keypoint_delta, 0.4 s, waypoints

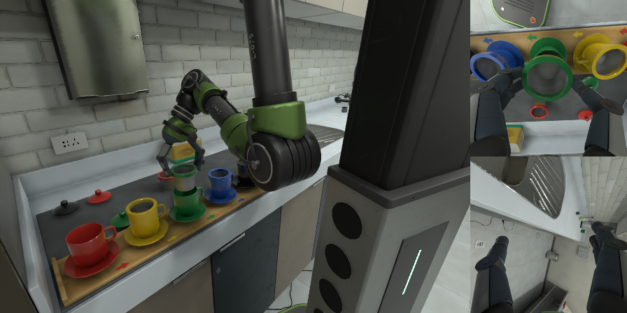R 510 229 1046, 17 52 83, 11 -85 51, 126, tips 0 -75 146, 12 74 147, -12 74 147. L -157 297 615, 0 100 0, -82 0 -57, 72, tips 0 43 145, 12 -45 147, -12 -45 147. Base. Camera 482, 0 39 92, 100 1 0

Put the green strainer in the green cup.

R500500500500500500500500501i500500500m500500500 L500510500512500507487500491t500485498i500513499m500512499 B500500500
